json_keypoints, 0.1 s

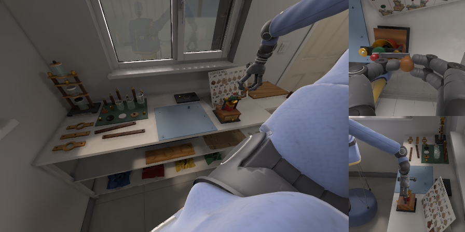R 346 -911 228, 2 7 -100, -51 -86 -7, 20, tips 0 -25 159, 15 19 160, -15 18 160. Base. Camera 116 -63 627, 57 -48 -66, -65 -76 0
{"arm": {"points": [344.0, -918.9, 348.0, 356.5, -893.5, 229.6, 336.1, -928.1, 226.9], "thumb": [0.0, -24.5, 159.3], "index": [15.2, 18.7, 159.6], "middle": [-15.2, 17.7, 159.7]}, "base": [0.0, 0.0, 0.000]}

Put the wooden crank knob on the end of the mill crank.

{"arm": {"points": [343.9, -918.8, 346.5, 358.3, -890.1, 228.5, 334.1, -931.0, 225.2], "thumb": [0.0, -28.5, 158.3], "index": [15.2, 22.7, 159.6], "middle": [-15.2, 22.7, 159.7]}}
